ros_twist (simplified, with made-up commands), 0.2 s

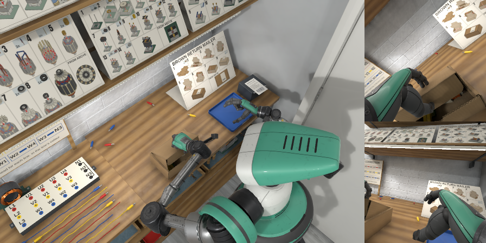R 454 -323 157, 52 59 -62, 79 -6 61, 81, tips 15 -1 124, 23 95 125, 6 95 126, -10 40 66, -22 39 60. L 496 -15 126, 26 -1 -97, -96 4 -26, 44, tips 15 -14 124, 24 -73 125, 7 -74 124, -10 -41 63, -21 -40 57. Base. Camera -110 576 1410, 44 -43 -79, -69 -73 1

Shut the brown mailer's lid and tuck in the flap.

right_twist: {linear: {x: -0.044, y: -0.222, z: 0.014}, angular: {x: -0.36, y: -0.01, z: -0.33}}
right_gripper: {position: 0.081}
right_thumb: {thumb_x: 0.000, thumb_y: 0.000, thumb_z: 0.000}
right_index: {index_x: 0.000, index_y: 0.000, index_z: 0.000}
right_middle: {middle_x: 0.000, middle_y: 0.000, middle_z: 0.000}
right_ring: {ring_x: 0.000, ring_y: 0.000, ring_z: 0.000}
right_little: {little_x: 0.000, little_y: 0.000, little_z: 0.000}
left_twist: {linear: {x: -0.028, y: 0.000, z: -0.036}, angular: {x: -0.03, y: -0.55, z: 0.02}}
left_gripper: {position: 0.029}
left_thumb: {thumb_x: 0.000, thumb_y: 0.000, thumb_z: 0.000}
left_index: {index_x: 0.000, index_y: 0.000, index_z: 0.000}
left_middle: {middle_x: 0.000, middle_y: 0.000, middle_z: 0.000}
left_ring: {ring_x: 0.000, ring_y: 0.000, ring_z: 0.000}
left_little: {little_x: -0.001, little_y: -0.002, little_z: -0.005}
cmd_vel: {linear: {x: 0.000, y: 0.000}, angular: {z: 0.00}}
